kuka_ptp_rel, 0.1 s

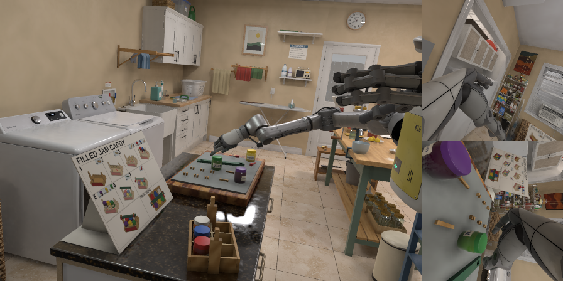R joints 45 73 -59 95 44 -26 -15, 763 -454 1064, 59 -39 -71, 55 83 0, 39, tips 12 13 134, 16 89 136, 7 47 80, -11 44 71. L joints -6 59 75 136 -110 78 -104, 390 469 1435, 86 -37 -34, -49 -78 -40, 104, tips 9 10 133, 25 -112 135, 6 -113 135, -11 -113 131. Torso joints 839. Base. Camera 498 975 1465, 20 -95 -23, -97 -23 9

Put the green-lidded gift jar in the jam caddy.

R: PTP_REL {A1 -0.57, A2 -0.53, A3 0.16, A4 -0.48, A5 -0.71, A6 0.33, A7 0.14}
R: GRIP(34.8)
R: SET_thumb({thumb_x 0.1, thumb_y 1.6, thumb_z 0.0})
R: SET_index({index_x 0.0, index_y -2.1, index_z 0.0})
